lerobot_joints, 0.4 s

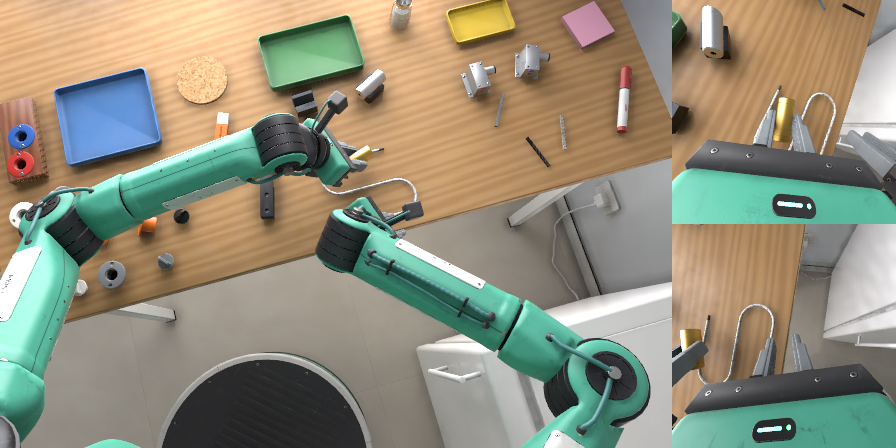R joints 75 18 -98 100 46 -94 -62, 587 -47 52, 43 -26 -86, -53 -85 0, 24. L joints 45 28 -53 93 -128 66 18, 673 67 52, 38 -44 -81, -55 -82 19, 24. Torso joints 646. Camera 359 -42 1023, 19 9 -98, 42 -91 0
{"right_j1.pos": 74.8, "right_j2.pos": 17.7, "right_j3.pos": -98.2, "right_j4.pos": 100.4, "right_j5.pos": 46.0, "right_j6.pos": -94.5, "right_j7.pos": -61.8, "right_grip.pos": 22, "left_j1.pos": 45.1, "left_j2.pos": 27.6, "left_j3.pos": -52.5, "left_j4.pos": 93.5, "left_j5.pos": -128.5, "left_j6.pos": 66.0, "left_j7.pos": 17.9, "left_grip.pos": 22, "t1.pos": 645.8}

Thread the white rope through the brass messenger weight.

{"right_j1.pos": 74.0, "right_j2.pos": 16.4, "right_j3.pos": -98.2, "right_j4.pos": 92.8, "right_j5.pos": 45.3, "right_j6.pos": -90.3, "right_j7.pos": -65.4, "right_grip.pos": 22, "left_j1.pos": 41.9, "left_j2.pos": 26.2, "left_j3.pos": -46.7, "left_j4.pos": 88.6, "left_j5.pos": -118.9, "left_j6.pos": 59.8, "left_j7.pos": 17.8, "left_grip.pos": 1, "t1.pos": 645.8}
